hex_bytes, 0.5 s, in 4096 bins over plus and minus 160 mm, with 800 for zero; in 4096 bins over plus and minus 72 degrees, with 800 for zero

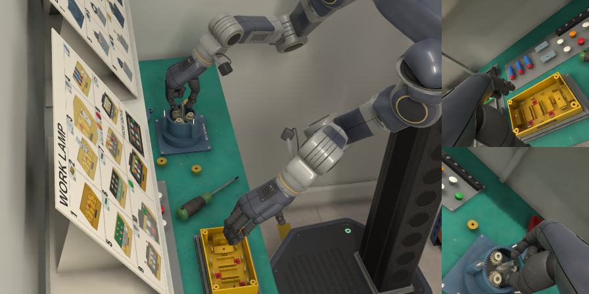R -62 1254 1418, 0 100 0, -96 0 -26, 9, tips 15 29 125, 15 64 126, 6 43 74, -10 40 66, -21 39 59. L 108 1207 986, 0 100 0, 96 0 27, 96, tips 15 12 123, 21 -106 124, 4 -106 125, -13 -107 122, -28 -104 102. Base. Camera 2146, 2 70 71, 100 -3 0

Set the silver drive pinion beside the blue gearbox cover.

800800800800800800FFF8148C27D981974E7DC8018017D98017F87D87FD8007E5800800800800800800000800800800800800800800800800800800800800800800800800800
